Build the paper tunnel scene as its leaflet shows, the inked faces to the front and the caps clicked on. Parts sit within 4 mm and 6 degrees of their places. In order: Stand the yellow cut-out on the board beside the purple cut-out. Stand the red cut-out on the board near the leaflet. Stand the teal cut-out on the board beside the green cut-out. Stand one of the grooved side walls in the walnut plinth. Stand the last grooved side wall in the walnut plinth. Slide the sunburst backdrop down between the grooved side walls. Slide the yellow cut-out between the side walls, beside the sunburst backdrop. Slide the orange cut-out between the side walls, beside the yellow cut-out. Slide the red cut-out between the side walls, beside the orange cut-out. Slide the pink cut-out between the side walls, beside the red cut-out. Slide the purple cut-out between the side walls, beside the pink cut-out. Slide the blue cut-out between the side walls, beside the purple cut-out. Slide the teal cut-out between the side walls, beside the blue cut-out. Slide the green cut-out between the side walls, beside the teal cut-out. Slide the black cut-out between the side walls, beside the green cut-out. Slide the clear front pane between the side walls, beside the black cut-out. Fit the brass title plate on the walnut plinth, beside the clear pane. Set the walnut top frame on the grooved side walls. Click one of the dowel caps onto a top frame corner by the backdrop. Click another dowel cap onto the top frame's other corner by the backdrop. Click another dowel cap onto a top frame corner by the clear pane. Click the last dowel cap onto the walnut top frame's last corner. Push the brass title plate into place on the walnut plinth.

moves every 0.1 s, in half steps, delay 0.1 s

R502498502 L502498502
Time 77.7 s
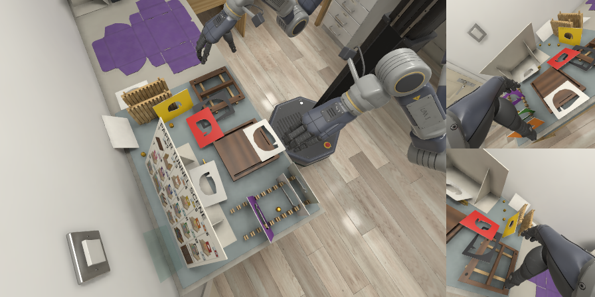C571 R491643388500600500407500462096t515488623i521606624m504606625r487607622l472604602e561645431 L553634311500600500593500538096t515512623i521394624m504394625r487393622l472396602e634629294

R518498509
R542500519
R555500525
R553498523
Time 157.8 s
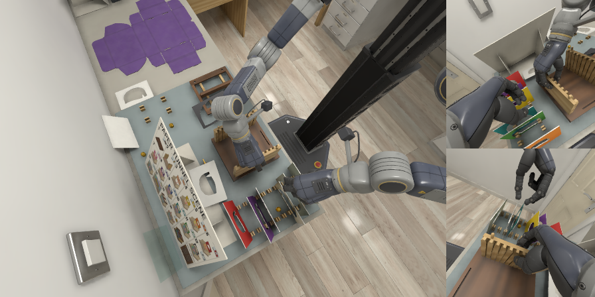C571 R524671302523597507537498407010t514534624i523559625m504560625r490543556l478542551e531644389 L547653281491597524593500535012t515467624i523440625m506440626r490460566l479461560e651601250

Rt501499500i500501500m506500500
Rt500498500i500502500m504502500
R502496502t500498500i500503500m502503500e492496503
R500476502t500497500i500504500m501504499
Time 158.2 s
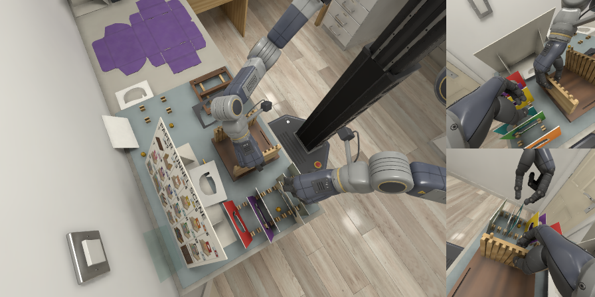C571 R524672302523597507537498407014t515532624i523560625m510561626r490543556l478542551e531644389 L547653281491597524593500535012t515467624i523440625m506440626r490460566l479461560e651601250

R496456503t500493500i500507500m499508499r500498503l501498502
R496450503t500494500m499506500r500498506l501498505
R498458502m497503500r500500505l501498505
R500474502t500499500r500500503l500499502
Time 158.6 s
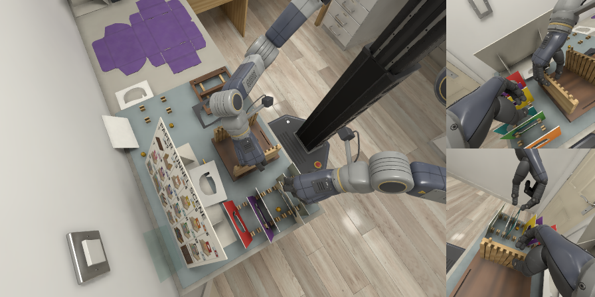C571 R523664302523597507537498407027t515526624i524567625m510569625r490541559l479540554e528641388 L547653281491597524593500536012t515467624i523440625m506440626r490460566l479461560e651601250

R500490502m498500500r500500502l500500502
Rr500500502l500500502
Rm499500500r500500502
R503498504i500501500r500500502l500500502
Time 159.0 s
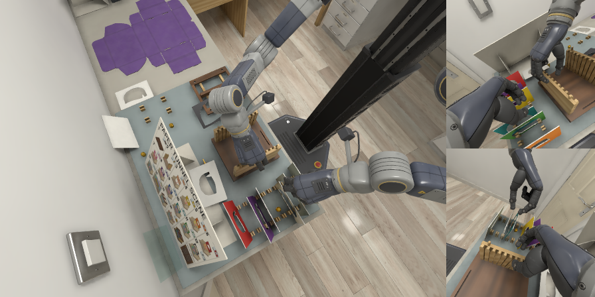C571 R523661302523597507537498407029t515525624i524568625m507569625r490541563l478539558e527640387 L547653281491597524593500535012t515467624i523440625m506440626r490460566l479461560e651601250

R516486509
R529474517
R539466524r500499501
R543462525
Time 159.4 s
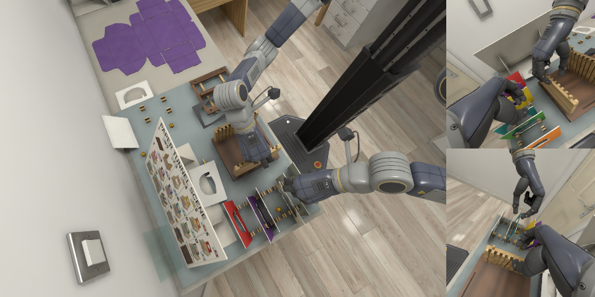C571 R527658304523597507537498407029t515525624i524569625m506569625r490541565l478539559e528641388 L547653281491597524593500535012t515467624i523440625m506440626r490460566l479461560e651601250

R536466522
R527476515
R514488510
hold
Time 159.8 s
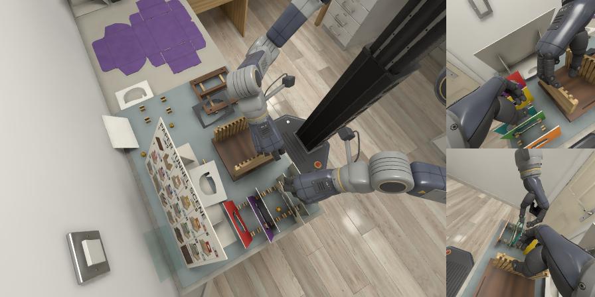C571 R534651308522597507537498407029t515525624i524569625m506569625r490540566l478539559e530643389 L547653281491597524593500535012t515467624i523440625m506440626r490460566l479461560e651601250

hold
hold
B499497504
B499489517
B498479535
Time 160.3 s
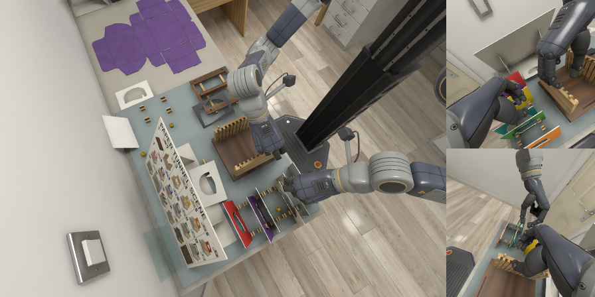C571 R534651308523597507537498407029t515525624i524569625m506569625r490540566l478539559e530643389 L548653281490597524593500536012t515467624i523440625m506440626r490460566l479461560e651601250

B498470550
R499498508 B497464560
B497461563
B497463560
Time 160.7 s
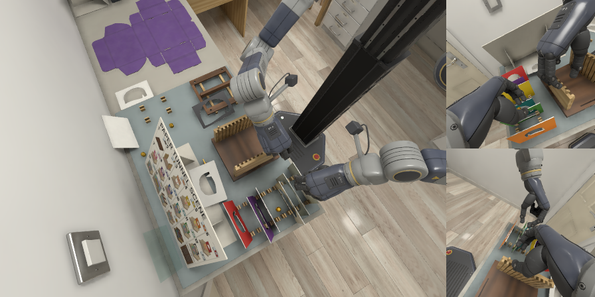C571 R539651308522597510550498413029t515525624i524569625m506569625r490540566l478539559e523643389 L556653283487597522588500548012t515467624i523440625m506440626r490460566l479461560e663601267

B498470551
R502500498 B499479537
B499489519
B498494511
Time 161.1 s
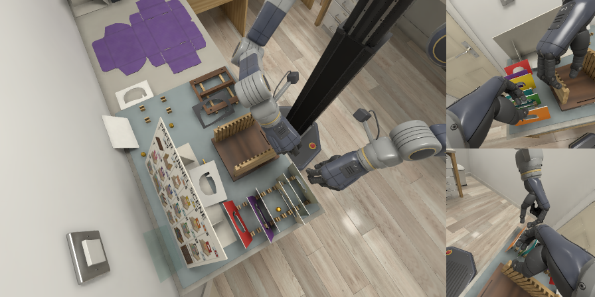C571 R544651310520597513562498422029t515525624i524569625m506569625r490540566l478539559e516643386 L565653288484597520579500561012t515467624i523440625m506440626r490460566l479461560e673601288

B495490519
B492479537
B489470552
B487465561
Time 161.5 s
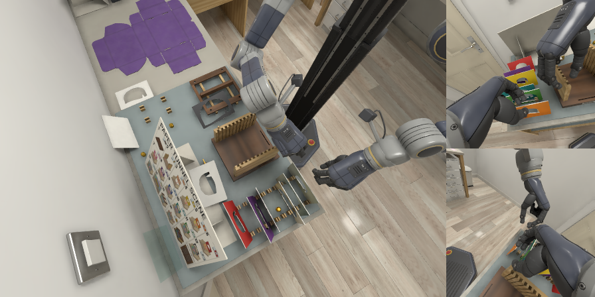C571 R549652310518597515568499426029t515525624i524569625m506569625r490540566l478539559e515643386 L571654289483597520575500566012t515467624i523440625m506440626r490460566l479461560e678601298

B486464563
B487467559
B489473548
B493482533
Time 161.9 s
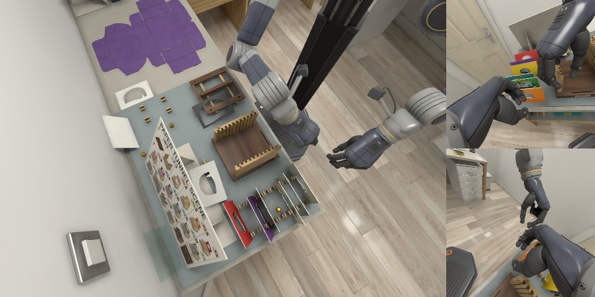C571 R557651318516597518580498440029t515525624i524569625m506569625r490540566l478539559e511643384 L582653301480597515561501579012t515467624i523440625m506440626r490460566l479461560e687601328

B497492515
hold
hold
hold
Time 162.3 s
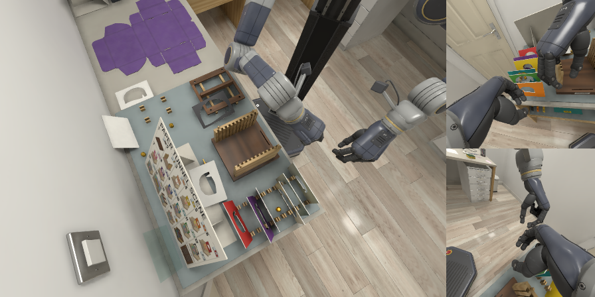C571 R560651319515597519583498445029t515525624i524569625m506569625r490540566l478539559e510643383 L586653304479597514556500583012t515467624i523440625m506440626r490460566l479461560e689601338

hold
hold
hold
hold
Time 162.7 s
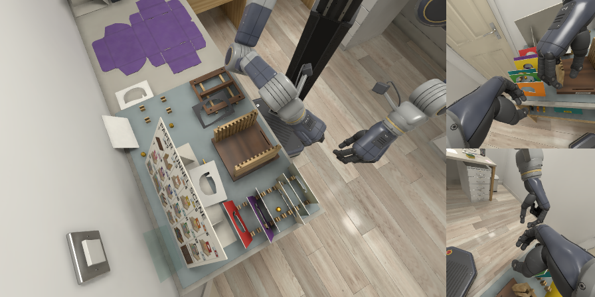C571 R560651319515597519583498445029t515525624i524569625m506569625r490540566l478539559e510643383 L587653304479597514556500583012t515467624i523440625m506440626r490460566l479461560e689601338

hold
hold
hold
R499506504e500508500 L499506504e500508498
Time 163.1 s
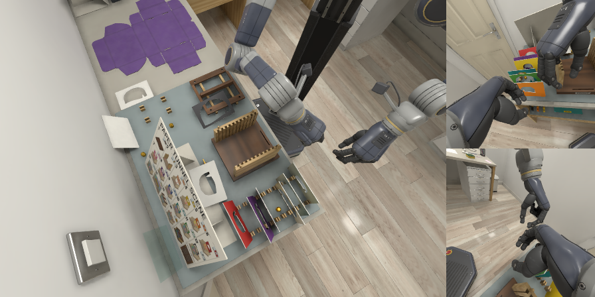C571 R560651319515597519583498445029t515525624i524569625m506569625r490540566l478539559e510643383 L586653304479597514557500582012t515467624i523440625m506440626r490460566l479461560e689601338

R499522504e500522500 L499520504e500522498
R498538502e500536500 L498536502e498538498
R498548502e500542502 L500548502e498548500
R498548502e500544502 L500550502e498548500
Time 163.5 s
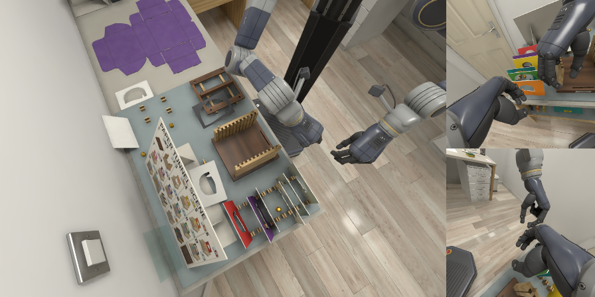C571 R560656319515597519583498445029t515525624i524569625m506569625r490540566l478539559e510647384 L586658304479597514557500583012t515467624i523440625m506440626r490460566l479461560e689606338

R500544502e500542500 L498544502e498544498
R500540502e500540498 L498538502e497542496
R499540504e500540498 L498540502e500542498
R499536504e500540498 L498538502e500540498
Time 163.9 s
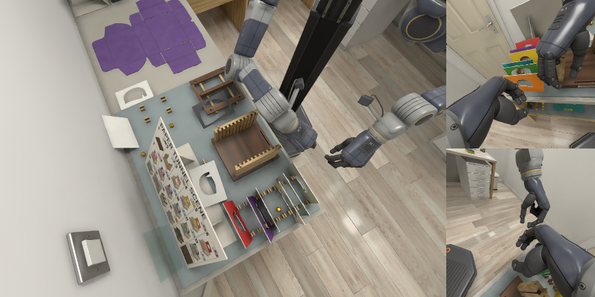C571 R560666319515597519583498445029t515525624i524569625m506569625r490540566l478539559e510657384 L586668304479597514557500582012t515467624i523440625m506440626r490460566l479461560e689616338

R498528502e499536494 L499528504e499532496
R500512502e499520492 L501512504e499516496
hold
hold
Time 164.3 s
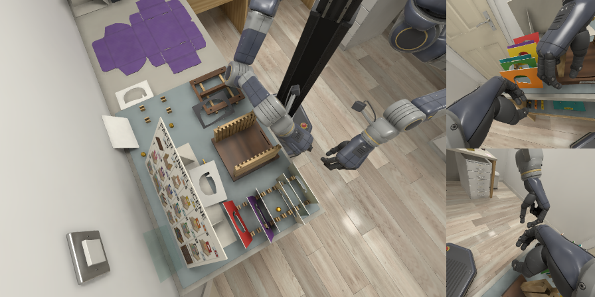C571 R560673319515597519583498445029t515525624i524569625m506569625r490540566l478539559e510664383 L586674304479597514556500583012t515467624i523440625m506440626r490460566l479461560e689622338

hold
L498500502
R497500505t500503500i500499500m500497500
R481490518501510494500t500504500i500497500m500495500
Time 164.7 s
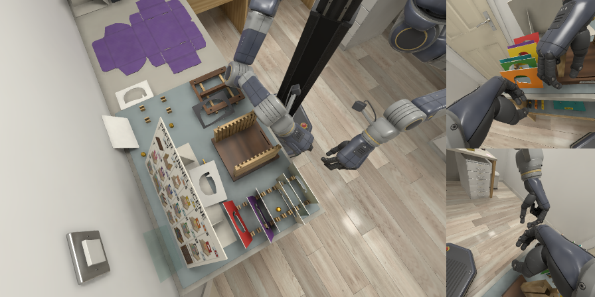C571 R560672319515597519583498445029t515525624i524569625m506569625r490540566l478539559e510664383 L586674304479597514557500582012t515467624i523440625m506440626r490460566l479461560e689622338

R460478536502520487500t500504500m500496500
R437466556503530481500i500497500
R423458571504538477500t501508499i500498500m500496499l501500500
R414456578506542475500t500501500i500500501m500500501
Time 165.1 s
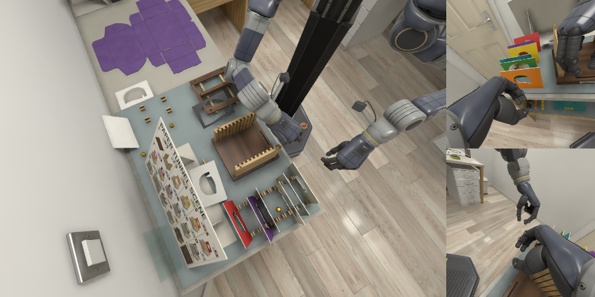C571 R551667328528595516572491431020t515529624i524565625m506564625r490540566l478539559e509669392 L586674304479597514557500582012t515467624i523440625m506440626r490460566l479461560e689622338

R413456581506544475500t500507498i500497499m500497499
R410458579507544472500t499497500i500499500m500502500
R406462576507544472500t500496501
R399466571507546472500
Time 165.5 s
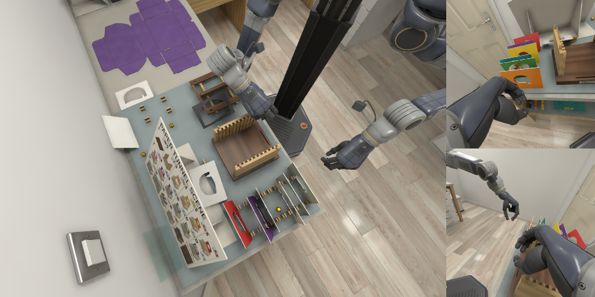C571 R535658342548587508546482413014t515534623i524563625m506562625r490540566l479539559e512676408 L586674304479597514557500582012t515467624i523440625m506440626r490460566l479461560e689622338

R397472569507548470500e503508542
R392480564507548470500e492504548
R389486560507548470500e484500549
R386492555507548468500e482498548
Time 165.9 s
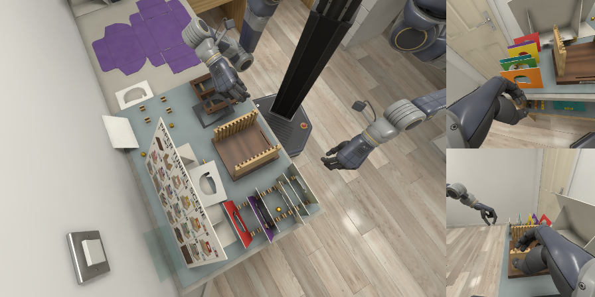C571 R511651357567573487503481402020t515529624i524564625m506565625r490540566l479539559e513678418 L586674304479597514557500582012t515467624i523440625m506440626r490460566l479461560e689622338

R383496549505548469500e482496538
R382502543505548471500
R383510537507548472500
R384516531507546472500
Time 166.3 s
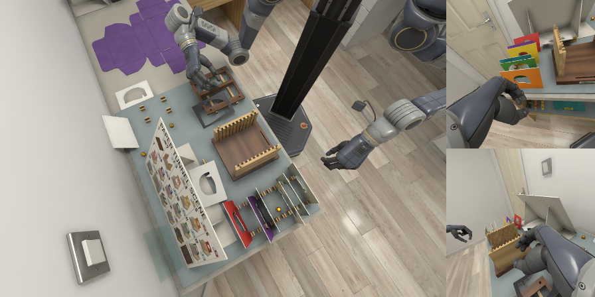C571 R486651367573558464464488408020t515529624i524564625m506565625r490540566l479539559e510678426 L586674304479597514557500582012t515467624i523440625m506440626r490460566l479461560e689622338

R383520525505546473500
R382526519505546473500
R383532515506546475500
R386534510506544475500
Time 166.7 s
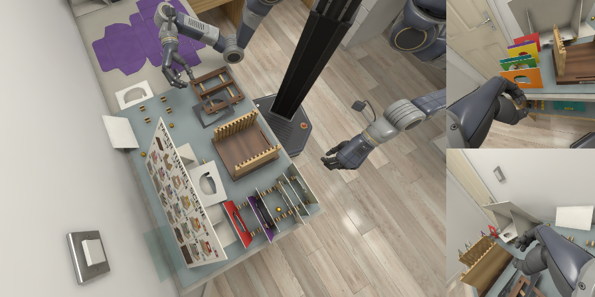C571 R460655371568544442434503425020t515529624i524564625m506565625r490540566l479539559e506676428 L586674304479597514557500582012t515467624i523440625m506440626r490460566l479461560e689622338

R387536506504544475500
R388540500504542477500e474488505
R389544495506542477500
R393546493506540477500
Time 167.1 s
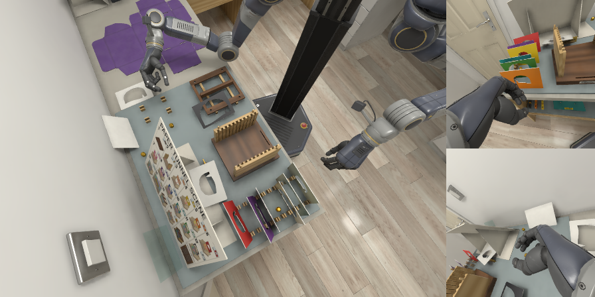C571 R435663371554535423416519450020t515529624i524564625m506565625r490540566l479539559e501674428 L586674304479597514557500582012t515467624i523440625m506440626r490460566l479461560e689622338

R396550486504538479500
R395552482505538481500
R397554480507538481500
R399554479506538479500
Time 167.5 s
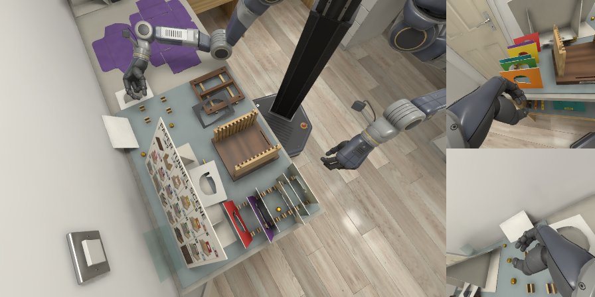C571 R411674368536530412410535475020t515529624i524564625m506565625r490540566l479539559e493670427 L586674304479597514557500582012t515467624i523440625m506440626r490460566l479461560e689622338

R400554477504536479500
R402552477505534481500
R411546479505532483500
R430536484506526487500
